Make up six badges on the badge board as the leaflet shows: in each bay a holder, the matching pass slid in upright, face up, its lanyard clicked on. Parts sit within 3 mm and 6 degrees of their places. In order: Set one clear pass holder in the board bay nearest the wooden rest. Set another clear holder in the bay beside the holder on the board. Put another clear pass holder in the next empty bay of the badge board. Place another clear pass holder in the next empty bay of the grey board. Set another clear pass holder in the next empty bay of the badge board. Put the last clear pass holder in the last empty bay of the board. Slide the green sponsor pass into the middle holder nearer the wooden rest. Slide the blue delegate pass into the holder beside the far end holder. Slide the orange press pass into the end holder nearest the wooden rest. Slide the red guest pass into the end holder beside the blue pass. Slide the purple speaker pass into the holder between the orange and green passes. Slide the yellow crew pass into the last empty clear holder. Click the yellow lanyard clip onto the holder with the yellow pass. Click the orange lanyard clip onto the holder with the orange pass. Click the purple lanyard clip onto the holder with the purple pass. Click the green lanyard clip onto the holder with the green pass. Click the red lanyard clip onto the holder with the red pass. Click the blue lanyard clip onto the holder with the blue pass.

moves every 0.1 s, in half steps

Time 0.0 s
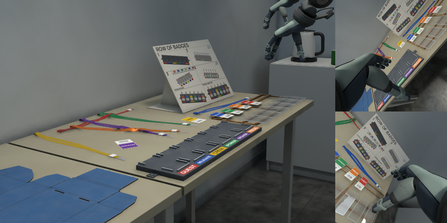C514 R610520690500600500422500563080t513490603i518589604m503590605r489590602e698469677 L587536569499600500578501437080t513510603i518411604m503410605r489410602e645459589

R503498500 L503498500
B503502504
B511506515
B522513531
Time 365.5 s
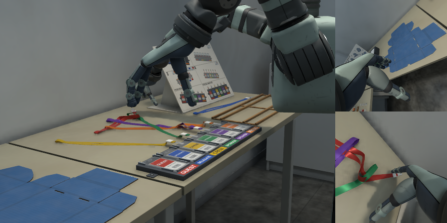C514 R475594665507600494425509565080t512476597i520593603m503620594r492533556e537500619 L497536429500600500598500480080t513510603i518411604m503410605r489410602e539459472

R500508503
R502498499
hold
hold
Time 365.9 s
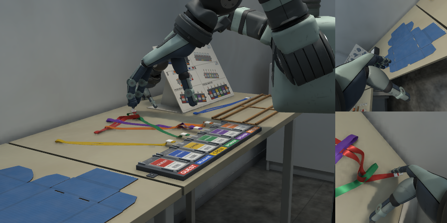C514 R474595666507600494425509566080t512476597i520593603m503620594r492533556e536501619 L497536429499600500598500480080t513510603i518411604m503410605r489410602e539459472

hold
R502498499
R500498497
hold
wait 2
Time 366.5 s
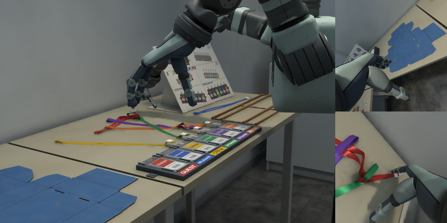C514 R474595666507600494425509566080t512476597i520593603m503620594r492533556e536501619 L497536429500600500598500480080t513510603i518411604m503410605r489410602e539459472

R512512499
R518526497501500502500
R516528498
R506520498
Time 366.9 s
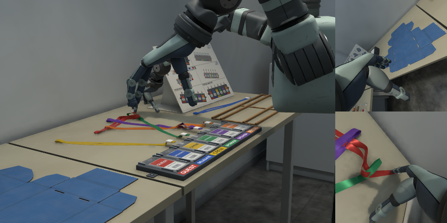C514 R476600665507600495425508566080t512476597i520593603m503620594r492533556e536503620 L497536429500600500598500480080t513510603i518411604m503410605r489410602e539459472

R502514499
R502508499
hold
hold
R503504500
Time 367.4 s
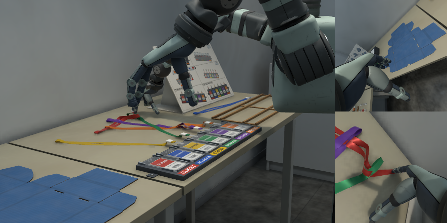C514 R476601665506600495425508566080t512476597i520593603m503620594r492533556e536504620 L497536429499600500598500480080t513510603i518411604m503410605r489410602e539459472

hold
R503504498
R510504490
R517502483
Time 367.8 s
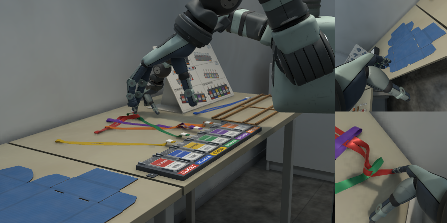C514 R477601665506600495425507566080t512476597i520595602m503620594r492533556e536504620 L497536429499600500598500480080t513510603i518411604m503410605r489410602e539459472

R526502478i500498501
R534502472
R543502471
R546502471
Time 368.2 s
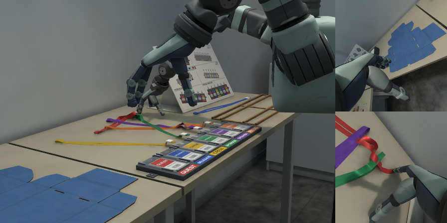C514 R483601659505600495425507566080t512476597i520595602m503620594r492533556e537498618 L497536429500600500598500480080t513510603i518411604m503410605r489410602e539459472

R550502473
R550502473
R548502474
R544502475
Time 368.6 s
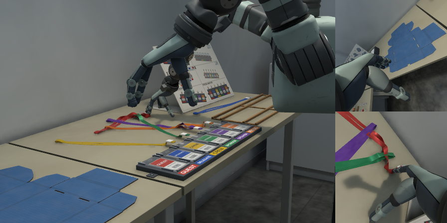C514 R492601654505600495425507566080t512476597i520595602m503620594r492533556e539493617 L497536429499600500598500480080t513510603i518411604m503410605r489410602e539459472

R539500479
R531500482
R520494490
R509484496
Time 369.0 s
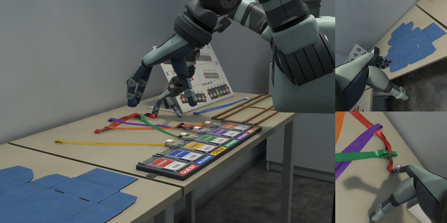C514 R498601650506600495425508566080t512476597i520594602m503620594r492533556e541489616 L497536429500600500598500480080t513510603i518411604m503410605r489410602e539459472

R500464500
R498450501
R500462500
hold
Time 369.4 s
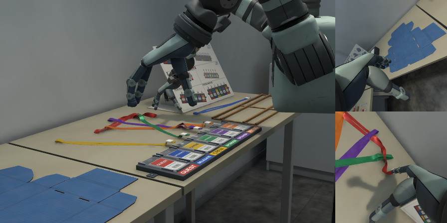C514 R498593650506600495425508566080t512476597i520593603m503620594r492533556e544484615 L497536429499600500598500480080t513510603i518411604m503410605r489410602e539459472

R501498502
hold
hold
hold
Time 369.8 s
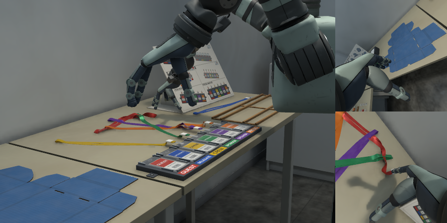C514 R497593651507600495425508566080t512476597i520593603m503620594r492533556e544484615 L497536429500600500598500480080t513510603i518411604m503410605r489410602e539459472

Rm500499501
Rt500503502i498499501m500480509
Rt500508504i495498501m500442507
Rt501511505i494497501m501424482
Rt501510504i495497501m502439461
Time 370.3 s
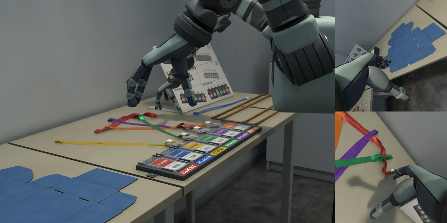C514 R497593651507600495425508566080t512483601i516591603m503565601r492533556e544484615 L497536429500600500598500480080t513510603i518411604m503410605r489410602e539459472

Rm502471462
hold
Rm500499493
hold
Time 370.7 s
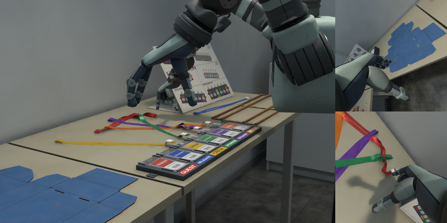C514 R497593651506600495425508566061t513489603i513589604m505537564r492533556e544484615 L497536429500600500598500480080t513510603i518411604m503410605r489410602e539459472

R504492495500504500500t500505501i500497501
R505484484500512500500t500508501i500494502
R505480476503522500500t500511497i500491498
R507482475503530500500t500510494i500489493
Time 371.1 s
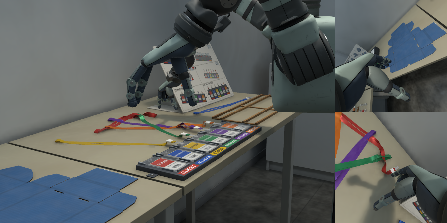C514 R498591648506600495431508572051t513496603i513583606m505537563r492533556e544481611 L497536429499600500598500480080t513510603i518411604m503410605r489410602e539459472

R505488476503536500500i500489488
R505492479502538499500i500491488
R506494481502538499500t502496492i500491492
R507494482502538499500i501490497
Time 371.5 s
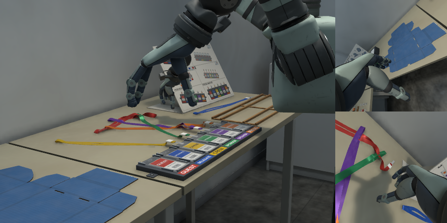C514 R499589643505600494453507588032t514508603i513568592m505537563r492533556e541480603 L497536429500600500598500480080t513510603i518411604m503410605r489410602e539459472

R507496482503538500500t499499489i501491499
R505498484503538500500t500504492i501495500
R504498485502538499500t501508495i500497500
R504498485502538499500t501510497
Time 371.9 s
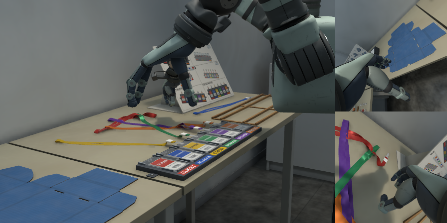C514 R500588640503600495479506598026t513510591i514560591m505537563r492533556e538481597 L497536429500600500598500480080t513510603i518411604m503410605r489410602e539459472

R505498484503538500500t501507500
R506498485503538500500t500505499i501493498m500500499r500501499
R505498486502538499500t499497500i500499500m501500500r500501500
R505498486502538499500t500501500
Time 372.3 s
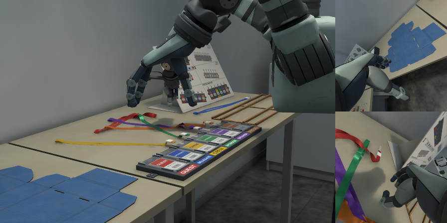C514 R500588637502600495507504600017t513517590i514556591m505537562r492534555e535483594 L497536429500600500598500480080t513510603i518411604m503410605r489410602e539459472

R504500485503538500500t501503500r500500501
R504500485503538500500t501504500
R505500484502538499500t500504499i500497499m499500500r500499500
R506500485502536499500t500501500i500501500
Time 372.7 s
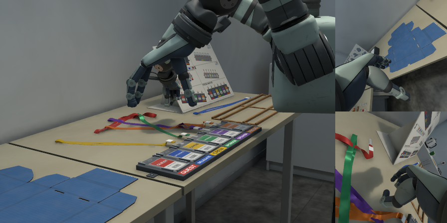C514 R501588633501600497535503594015t514519590i514558591m506537562r492534556e533486592 L497536429500600500598500480080t513510603i518411604m503410605r489410602e539459472

R506500485502536499500i500501500
R505498486503538500500
R504500485503538500500
R505500484502538499500
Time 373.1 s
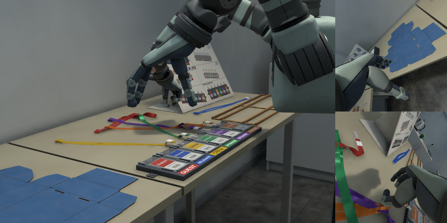C514 R501588630500600498559501581015t514520591i514559591m505537562r492533555e530490591 L497536429500600500598500480080t513510603i518411604m503410605r489410602e539459472

R505500484502538499500
R505500484503538500500
R505500484503538500500
R505500484502538499500
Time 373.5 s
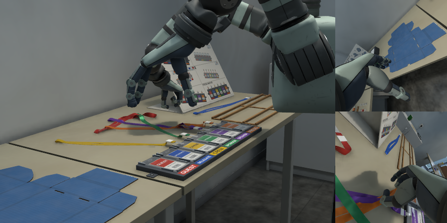C514 R502588626500600500579500561015t514520591i514559591m505537562r492533555e528494592 L497536429500600500598500480080t513510603i518411604m503410605r489410602e539459472

R507502482500534500500
R506504481500526500500
R505502486500516500500
hold
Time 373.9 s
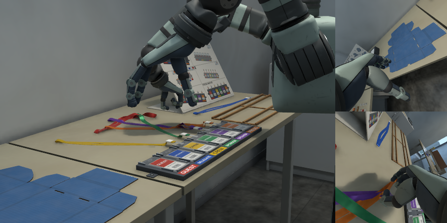C514 R503589623501600500590500544015t514520591i514559591m505537562r492533555e527496592 L497536429500600500598500480080t513510603i518411604m503410605r489410602e539459472

hold
R503500500
hold
B502497500
B508489500
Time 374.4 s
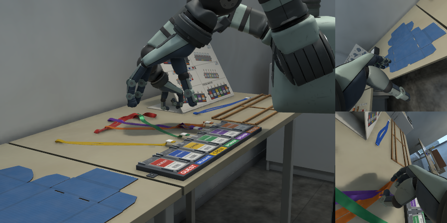C514 R503589622501600500590500544015t514520591i514559591m505537562r492533555e527496593 L497536429499600500598500480080t513510603i518411604m503410605r489410602e539459473

B517478500
R499504508500500500500 B526467500
B533458499
B537453499
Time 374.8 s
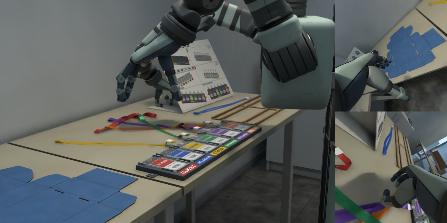C514 R496589637501600500590499544015t514520591i514559591m505537562r492533555e520497607 L490536443499600500598500480080t513510603i518411604m503410605r489410602e532459488

B538451499
B536453500
B532458500
B526467500
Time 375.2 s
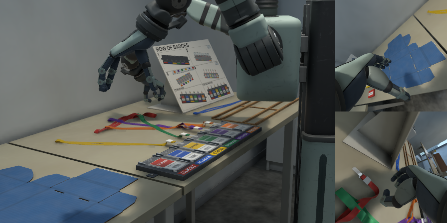C514 R485589660501600500590499544015t514520591i514559591m505537562r492533555e509496630 L479536466500600499598500480080t513510603i518411604m503410605r489410602e521459509

B518478499
B508489500
hold
hold
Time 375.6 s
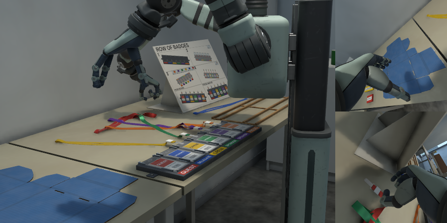C514 R481589667501600500590499544015t514520591i514559591m505537562r492533555e506496637 L475536474500600499598500480080t513510603i518411604m503410605r489410602e518459516

hold
hold
hold
hold
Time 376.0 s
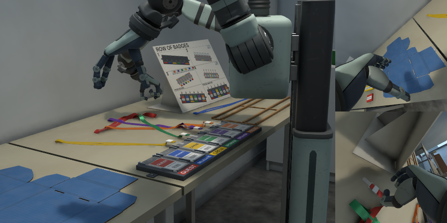C514 R482589666501600500590499544015t514520591i514559591m505537562r492533555e506497636 L475536473500600500598500480080t513510603i518411604m503410605r489410602e518459516

hold
hold
R503520498
R502542499
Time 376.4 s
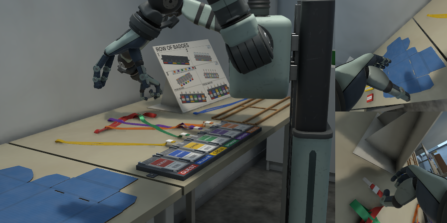C514 R482590666500600500590499544015t514520591i514559591m505537562r492533555e506498637 L476536473499600500598501480080t513510603i518411604m503410605r489410602e518459516

R502548499
R502542499
R503524498500500503500
hold
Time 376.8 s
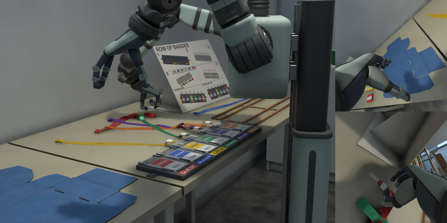C514 R482599666500600500590500544015t514520591i514559591m505537562r492533555e504503638 L475536473500600500598500480080t513510603i518411604m503410605r489410602e518459516

R503498500
hold
R501500502
hold
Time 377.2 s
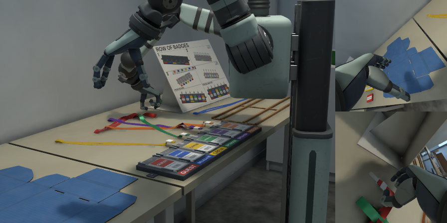C514 R482599666500600500590500544015t514520591i514559591m505537562r492533555e504503638 L476536473499600500598500480080t513510603i518411604m503410605r489410602e518459516

R503506500500498500500
R507520500502496499500
R507526500502496499500
R504524499
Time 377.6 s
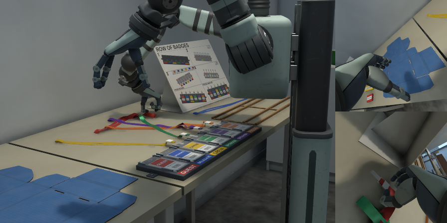C514 R482602666501600501589499546015t514520591i514559591m505537562r492533555e503506638 L476536473500600500598500480080t513510603i518411604m503410605r489410602e518459516

R503516500
R503510500
R503506500
hold
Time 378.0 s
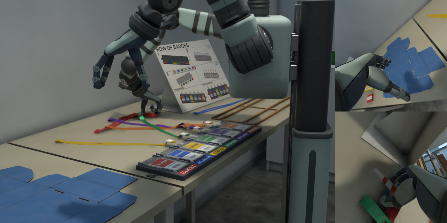C514 R482605666500600501589499546015t514520591i514559591m505537562r492533555e503508638 L476536473500600500598500480080t513510603i518411604m503410605r489410602e518459516

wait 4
R504502502
Ri500500501
hold
hold
Rt500503500i500497500
Rt500505500i500495500
hold
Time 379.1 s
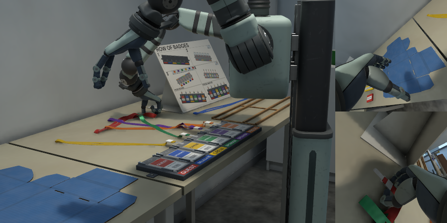C514 R483605666500600501589499546012t514522590i514556591m505537562r492533555e503508638 L476536473500600500598500480080t513510603i518411604m503410605r489410602e518459516

Ri501496500
Ri500496500
Rt501502500i500500501
Rt500499500i500499500
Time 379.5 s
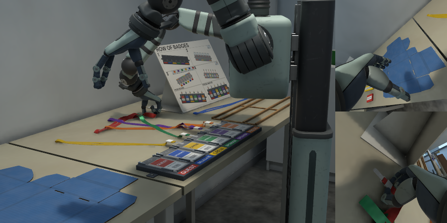C514 R482605666500600501589499546008t514524590i515553591m505536562r492533555e503508638 L476536473500600500598500480080t513510603i518411604m503410605r489410602e518459516

Rt501502499i501497499m500500498r500501498
Rt500504498i501495498m500500497r500500497
hold
Rt501506498i501494498m500500497r500500498
Rr500500498
Rm500500497r500500498
Rr500500498
hold
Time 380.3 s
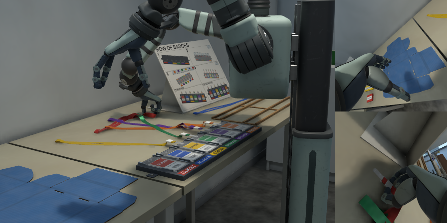C514 R483605666500600501589499546007t515525590i516552591m505537557r492534550e503508638 L476536473499600500598500480080t513510603i518411604m503410605r489410602e518459516

R501496502m500500498r500500498
R501490502
R500480500500494500500
R495474496500486500500m500501498r500501498
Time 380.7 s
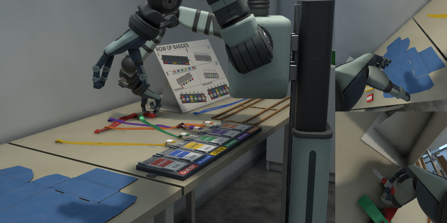C514 R482603666500600501588499548007t515525590i516552591m505537555r492534549e503506638 L475536473500600500598500480080t513510603i518411604m503410605r489410602e518459516

R487466492500476500500
R481458491500468500500
R477452489498464501500
R479454488500464500500r500501500
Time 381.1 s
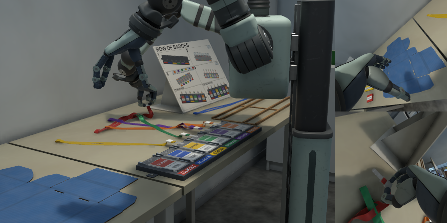C514 R478594663500600500574500567007t515525590i516552591m505538553r492535547e505499632 L476536473500600500598500480080t513510603i518411604m503410605r489410602e518459516

R478460487500464500500
R476466485500464500500
R475470483498464501500
R476474481500464500500
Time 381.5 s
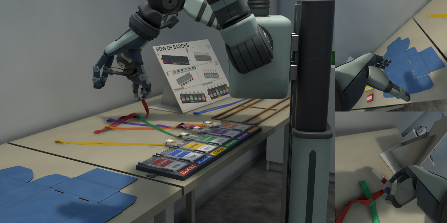C514 R472587660500600500554500584007t515525590i516552591m505538553r492536547e507492626 L476536473500600500598500480080t513510603i518411604m503410605r489410602e518459516

R476478481500464500500
R475480479500462500500
R475484476498464501500
R475486476498464501500
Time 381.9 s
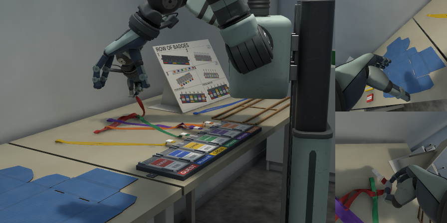C514 R466583655500600500529500596007t515525590i516552591m505538553r492536547e509489620 L476536473500600500598500480080t513510603i518411604m503410605r489410602e518459516

R475486476498464501500
R475486476500464500500e506490488
R475488476500462500500e504492499
R477490475498462501500e505492506
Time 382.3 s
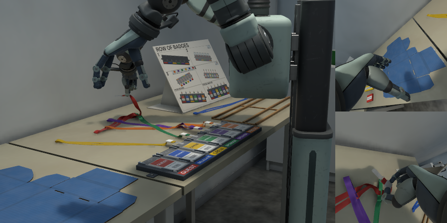C514 R461581649500600500502500600007t515525590i516552591m505538553r492536547e511486618 L476536473500600500598500480080t513510603i518411604m503410605r489410602e518459516

R477488475498464501500e505492504
R478488474500464500500
R477490472500464500500
R479492471500464503500e505494506
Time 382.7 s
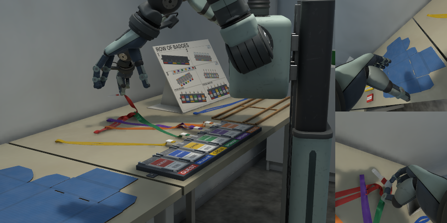C514 R455578643500600500476500597007t515525590i516552591m505538553r492536547e512484617 L476536473500600500598500480080t513510603i518411604m503410605r489410602e518459516

R480494473498464501500e502494513
R480494473498464501500e505494506
R480492470500462500500e505492496
R482492469500462500500
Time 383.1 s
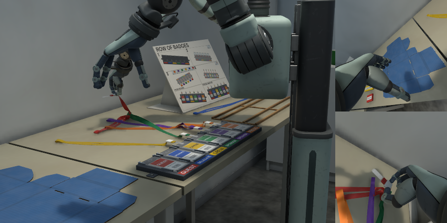C514 R451577637500600500450500587007t515525590i516552591m505538553r492536547e514482618 L476536473500600500598500480080t513510603i518411604m503410605r489410602e518459516

R482494469498464501500
R483498470498464501500
R482496469498464501500
R482494469500464500500
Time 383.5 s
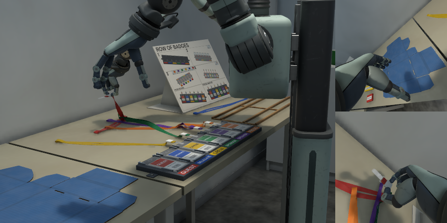C514 R446577630500600499429500570007t515525590i516552591m505538553r492536547e515480618 L476536473500600500598500480080t513510603i518411604m503410605r489410602e518459516

R482494469500464500500
R482496469498464501500
R484496472498468501500
R487496480498474501500
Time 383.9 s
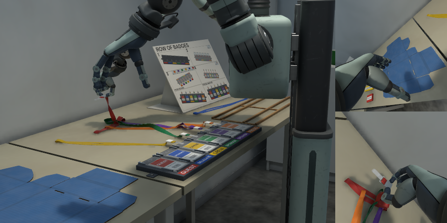C514 R442576623500600499414500551007t515525590i516552591m505538553r492536547e515479618 L476536473500600500598500480080t513510603i518411604m503410605r489410602e518459516

R493496488500482500500
R499498496
hold
hold
B499501500
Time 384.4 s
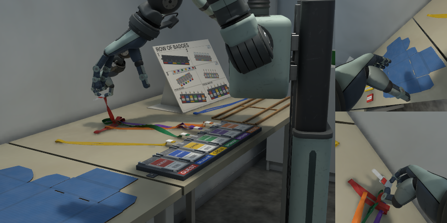C514 R441576622500600500411500546007t515525590i516552591m505538553r492536547e515479619 L476536473500600500598500480080t513510603i518411604m503410605r489410602e518459516

B495507500
B489518500
B481531499
B474541499
